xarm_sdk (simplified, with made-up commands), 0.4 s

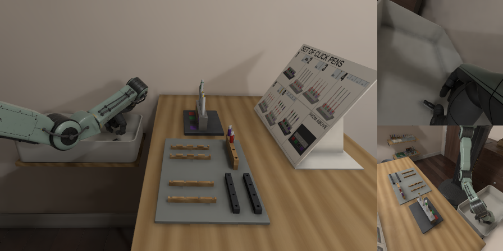R 464 522 664, -3 -3 -100, -69 73 -1, 9, tips 22 36 129, 24 76 131, 8 52 90, -14 49 79. Camera 544 -578 1225, 20 88 -43, 98 -21 3
arm.set_servo_cartesian([463.5, 522.3, 663.9, -179.6, -2.4, -136.6])
arm.set_gripper_position(66)
arm.move_thumb(22.5, 36.4, 129.0)
arm.move_index(23.8, 76.5, 130.6)
arm.move_middle(7.9, 52.5, 90.0)
arm.move_ring(-13.9, 48.9, 79.4)

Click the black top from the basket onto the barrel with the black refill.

arm.set_servo_cartesian([462.8, 524.4, 638.3, -179.5, -2.0, -136.3])
arm.set_gripper_position(67)
arm.move_thumb(22.4, 36.4, 129.1)
arm.move_index(24.0, 76.8, 130.2)
arm.move_middle(7.9, 53.3, 89.8)
arm.move_ring(-13.9, 48.9, 79.5)
